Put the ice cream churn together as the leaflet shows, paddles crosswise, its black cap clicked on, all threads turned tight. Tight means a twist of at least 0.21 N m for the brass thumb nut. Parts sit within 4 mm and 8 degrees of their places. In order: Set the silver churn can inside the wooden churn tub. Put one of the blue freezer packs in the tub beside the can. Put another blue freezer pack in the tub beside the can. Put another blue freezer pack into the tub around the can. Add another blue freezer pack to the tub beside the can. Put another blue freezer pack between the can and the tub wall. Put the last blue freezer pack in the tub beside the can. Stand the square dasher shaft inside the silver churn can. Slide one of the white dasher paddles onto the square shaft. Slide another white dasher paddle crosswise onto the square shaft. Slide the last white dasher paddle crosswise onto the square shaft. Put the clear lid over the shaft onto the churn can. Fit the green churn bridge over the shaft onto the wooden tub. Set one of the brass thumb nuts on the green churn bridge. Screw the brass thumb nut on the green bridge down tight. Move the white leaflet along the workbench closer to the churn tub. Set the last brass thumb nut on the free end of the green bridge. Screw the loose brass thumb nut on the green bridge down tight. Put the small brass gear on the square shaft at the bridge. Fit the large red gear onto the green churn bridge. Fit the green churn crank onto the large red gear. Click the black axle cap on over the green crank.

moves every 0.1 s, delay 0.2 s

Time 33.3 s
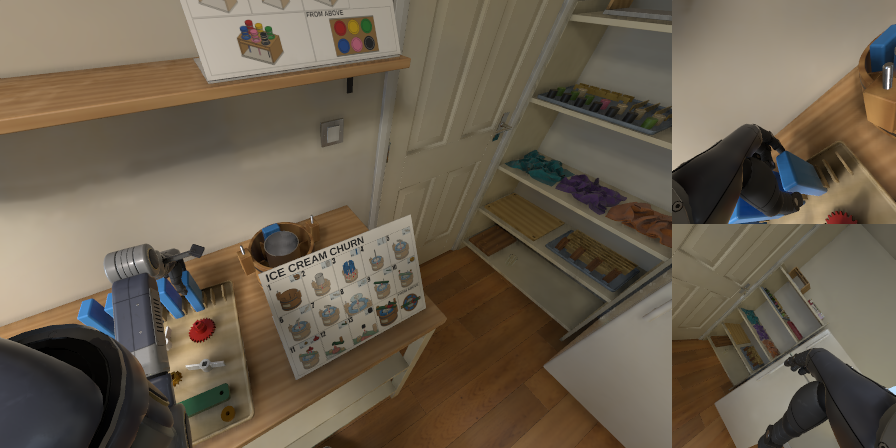C543 R620579281539591516553464577096t515488623i521606624m504606625r487607622l472604602e616572186 L398652356500600500541500409039t515491625i515416626m506456574r490459566l479461559e432632266

Lt500497500i500505500
L500500499t500497500i500499500
Lt501498500i501503500
Lt501490499i501512498m500500498r500500498l500500498
Lt501483497i502522496m500500497r500500497
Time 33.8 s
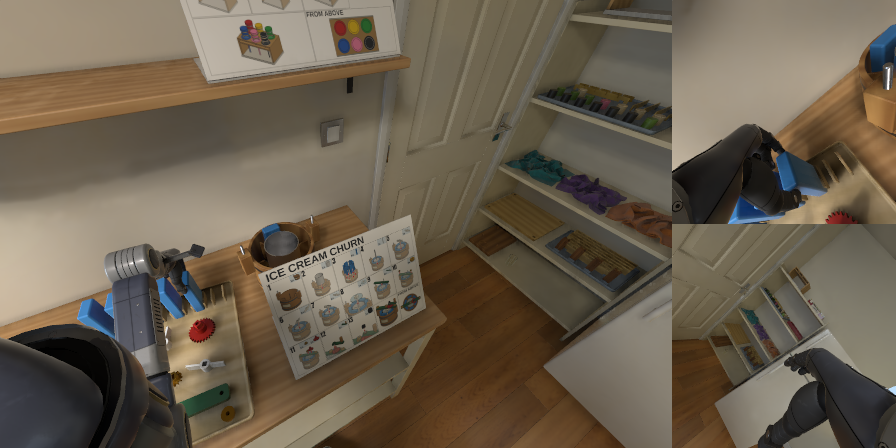C543 R620579281539591516553464577096t515488623i521606624m504606625r487607622l472604602e616572186 L398652356500600500541500409034t514487625i515420626m506456574r490459566l479461559e432632266

Lt501479496i502522495m500500497l501500497
Lt501477496i502523495m500500497r500500497
Lm500500497r500500497l501500498
L499495499m500500497l500500498
L499487499m500500497r500500497l500500498
L500475499
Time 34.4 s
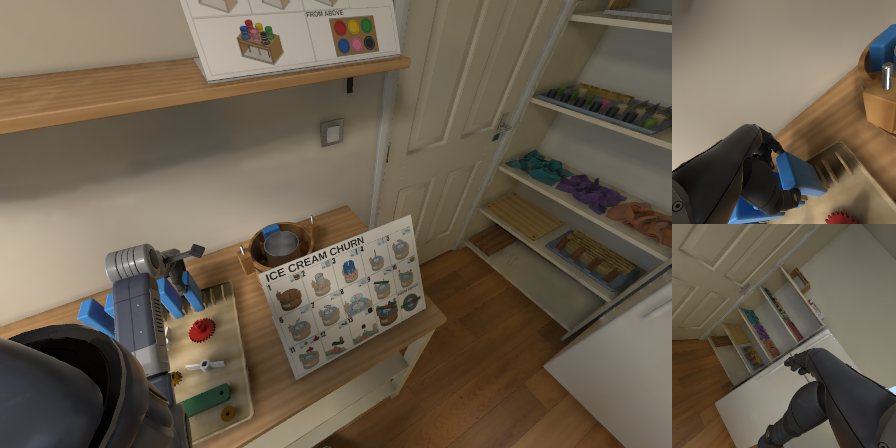C543 R620579281539591516553464577096t515488623i521606624m504606625r487607622l472604602e616572186 L398652356500600500541500409031t515486624i514423625m506456569r490459561l479461556e432632266

L500462499m500500497r500499497l500499498e481492511
L500452500e474487515
L500448500m500500497r500499498l500499498e472484520
L504449505500498500500e474481525
L512452513500496500500e477477531
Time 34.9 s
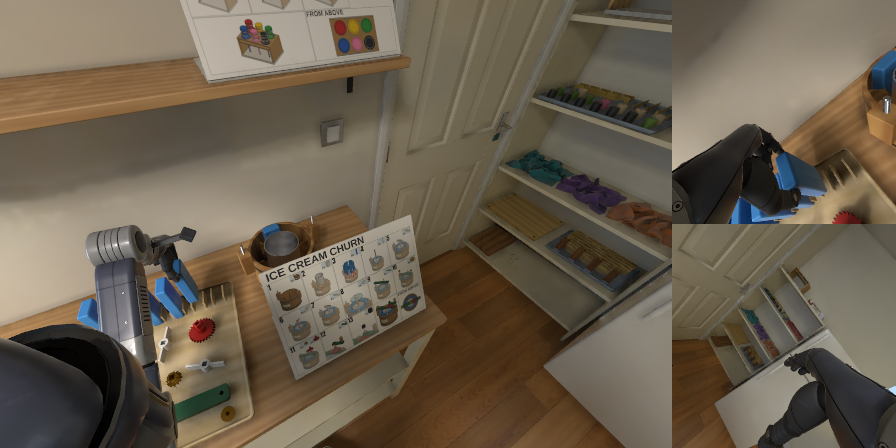C543 R620579281539591516553464577096t515488623i521606624m504606625r487607622l472604602e616572186 L398636356500600500541500409031t515486624i514423625m506456565r490459558l479460553e424629270

L519461522500493500500m500499499r500499499l500499499e484476536
L527475531500489500500e495479539
L532487536500487500500e504481539
L534494538500487500500e510482537
L533497539500487500500e515482537
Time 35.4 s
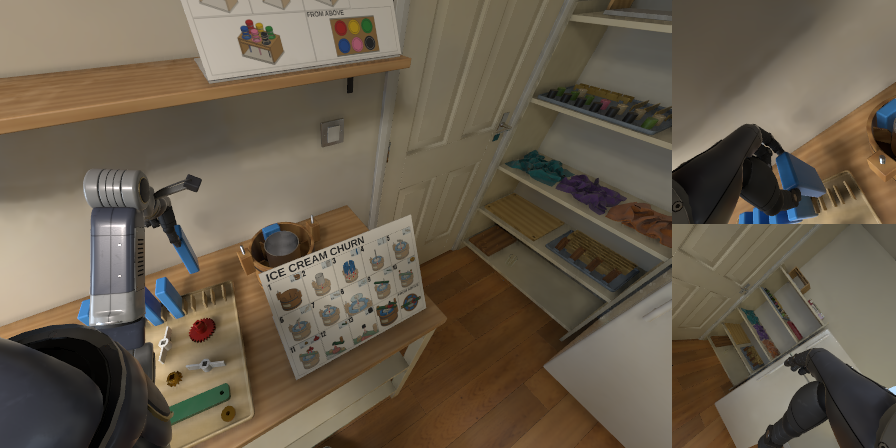C543 R620579281539591516553464577096t515488623i521606624m504606625r487607622l472604602e616572186 L406614366499600500551500414032t515486624i514423625m506455563r490458556l478458551e415617288

L533498538501486500500e518481536
L534498537501486500500
L536498536501487500500
L540499533501488500500
L543499528501488500500
